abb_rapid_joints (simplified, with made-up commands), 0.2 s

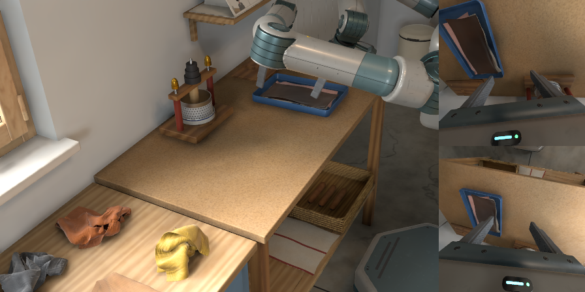R joints 117 -3 -95 118 -86 92 -62, 444 76 177, 41 -17 -90, 2 98 -17, 103. L joints 112 30 -104 107 91 -68 78, 644 75 173, 32 -17 -93, 2 98 -17, 103. Torso joints 600. Base. Camera -171 1579 990, 48 -69 -54, -85 -53 -7
T_ROB_R: MoveAbsJ [116.7,-3.0,-95.4,118.4,-86.0,92.4,-61.8], v10, fine, tool0;
T_ROB_R: g_MoveTo 102.8;
T_ROB_L: MoveAbsJ [111.9,30.5,-103.9,107.1,91.2,-68.1,77.8], v10, fine, tool0;
T_ROB_L: g_MoveTo 103.1;
Set_torso [599.9];
Set_base [0.0,0.0,0.0];

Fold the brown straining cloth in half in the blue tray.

T_ROB_R: MoveAbsJ [118.2,-3.9,-90.8,119.3,-84.6,90.9,-57.6], v200, fine, tool0;
T_ROB_R: g_MoveTo 114.8;
T_ROB_L: MoveAbsJ [116.3,31.4,-104.5,110.8,93.6,-73.7,78.2], v200, fine, tool0;
T_ROB_L: g_MoveTo 115.1;
